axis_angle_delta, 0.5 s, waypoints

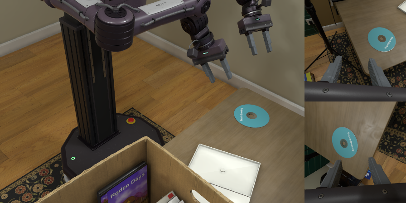R 479 105 129, 46 19 -87, -80 -32 -50, 50. L 499 320 146, 64 -30 -71, -43 -90 0, 50. Camera 1002 -741 828, -54 55 -64, 71 70 0

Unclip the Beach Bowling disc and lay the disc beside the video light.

done
